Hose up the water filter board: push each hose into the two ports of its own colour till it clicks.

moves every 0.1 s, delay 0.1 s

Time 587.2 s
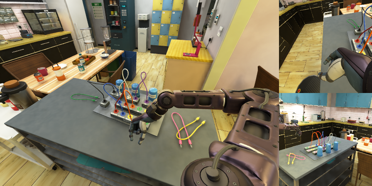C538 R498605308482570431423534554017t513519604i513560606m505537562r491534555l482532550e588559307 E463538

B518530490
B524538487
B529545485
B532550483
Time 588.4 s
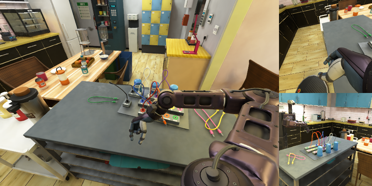C538 R499605308482570431423534554017t513519604i513560606m505537562r491534555l482532550e591559307 E463538

B507512496
hold
hold
hold
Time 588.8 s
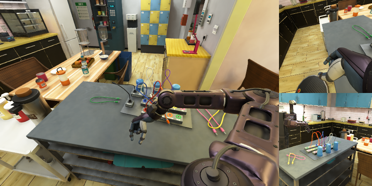C538 R499605308482570431423534554017t513519604i513560606m505537562r491534555l482532550e589559306 E463538

hold
hold
hold
hold
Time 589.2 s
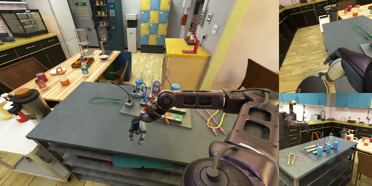C538 R498605308482570431423534554017t513519604i513560606m505537562r491534555l482532550e588559307 E463538

hold
R502502503502497498500
R506504508504493495500
R510505513507490494500
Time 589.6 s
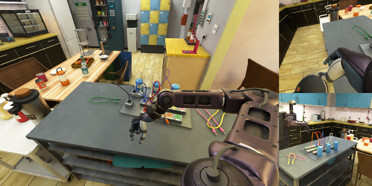C538 R499606309485571431422534552017t513519604i513560606m505537562r491534555l482532550e588559307 E463538

R514507517510489493500
R516509518513490494500
R517509518514490495500
R518510518515490494500
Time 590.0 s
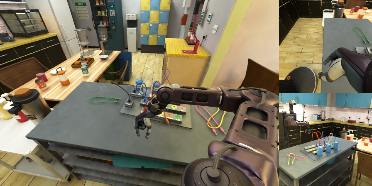C538 R506610316502582442418534546017t513519604i513560606m505537562r491534555l482532550e587560308 E463538

R518511519515490493500
R519511521514490493500
R520512522513489493500
R521513522513489492500
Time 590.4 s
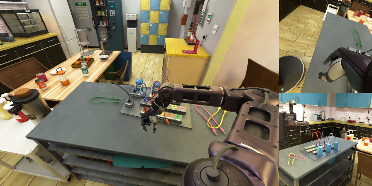C538 R515615326517591461414533540017t513519604i513560606m505537562r491534555l482532550e588559307 E463538

R522513522513489492500
R521513522512489492500
R520512521512489491500
R518511519512489491500
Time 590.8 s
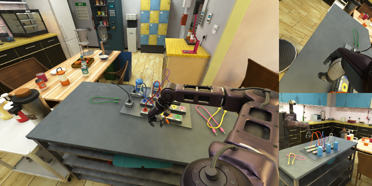C538 R525620336533593482413537532017t513519604i513560606m505537562r491534555l482532550e588559306 E463538

R517511518511488491500
R515510517511488492500
R514509516511487492500
R513507514510487492500
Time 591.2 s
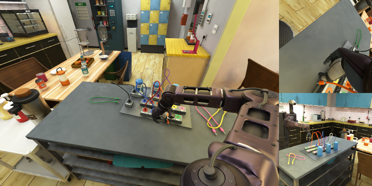C538 R533625344545589503413544523017t513519604i513560606m505537562r491534555l482532550e588559306 E463538

R512506512509486492500
R510505511509486493500
R510505510509485494500
R510507510508484496500
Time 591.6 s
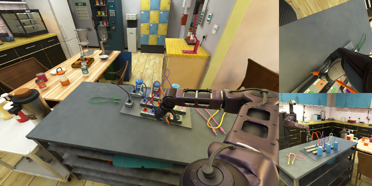C538 R538628351552582525415551512017t513519604i513560606m505537562r491534555l482532550e589559306 E463538

R510509510506484498500
R509512510502488502500
R508514509498493504500
R506514507498497503500
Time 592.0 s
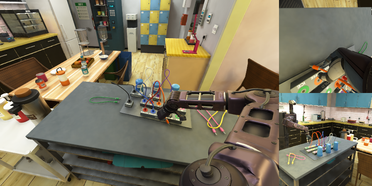C538 R543633356545580539414550496017t513519604i513560606m505537562r491534555l482532550e590558304 E463538

R504511503
R502506501
hold
hold
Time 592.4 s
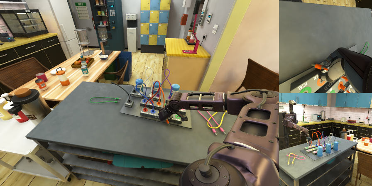C538 R545636357544581539413549495017t513519604i513560606m505537562r491534555l482532550e590559304 E463538

hold
R499503500502499500500t500504500i500495499
R499507502503498500500t501509499i501490498m500500499r500500499l501501499
R499510502504498500500t500504499i500495499m500499500r501500500l501500500
R501512503504498500500t500499500i500502500m500500501r500500501
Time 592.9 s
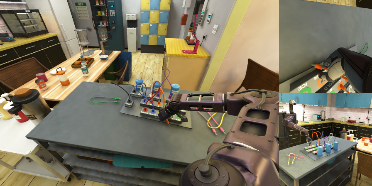C538 R544637358543580542413549495011t513522604i513556605m505537562r491534555l482532550e590559305 E463538

R501512502i499505501m500500501r500500501
R501509502
R501505501
hold
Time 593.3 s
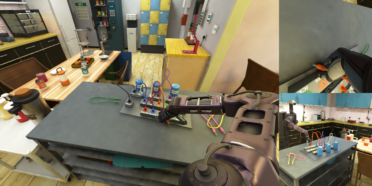C538 R545641359542578545413549496013t512521604i513557605m505537562r492534556l482532550e589561306 E463538

hold
hold
Rt502502500i500498500
Rt502509498i501491498m500500499r500500499l500501499
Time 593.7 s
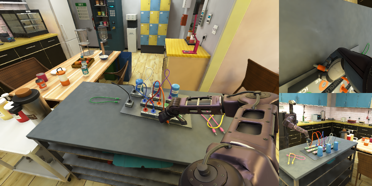C538 R545642359543578545413550496014t511520604i513557605m505537562r492534556l482532550e589561306 E463538

Rt503517496i502484495m500500497r500500497l500500498
Rt504524493i503479492
Ri503485494m500500497l501500498
Rt500496502i498510504m500500502r500500502l500500501
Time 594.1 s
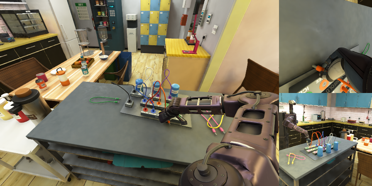C538 R545642359543578545413550496000t512528603i514545602m505537560r492534553l482533549e589561306 E463538

Rt500493502i498512503m500500502r500500502
Rt501491503i498513503m500500503
Rt501493502i499506501r500500501l500500501
Rt501498501i500499500
